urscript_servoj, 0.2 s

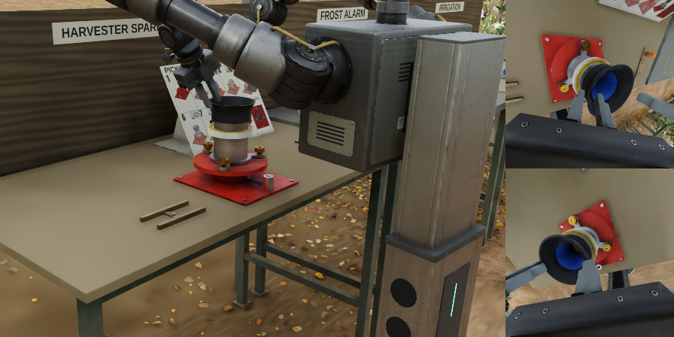R joints 119 15 -102 104 -62 24 9, 493 -27 258, 1 26 -97, -7 -96 -26, 0. L joints 121 33 -117 112 -41 26 -5, 499 110 238, -3 -49 -87, -5 -87 49, 20. Torso joints 747. Base. Camera -651 1058 565, 68 -65 -33, -68 -73 3
servoj([2.0691, 0.2603, -1.7889, 1.8108, -1.0853, 0.4227, 0.1643]) # right
rq_move(255) # right
servoj([2.1054, 0.5826, -2.0431, 1.9473, -0.7093, 0.4532, -0.0949]) # left
rq_move(208) # left
set_torso([0.747])
set_base([0.000, 0.000, 0.0000])

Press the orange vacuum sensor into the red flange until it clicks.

servoj([2.0587, 0.3198, -1.8067, 1.8265, -1.1199, 0.4003, 0.2396]) # right
rq_move(250) # right
servoj([2.1694, 0.6040, -2.0734, 1.9347, -0.7922, 0.5162, -0.1447]) # left
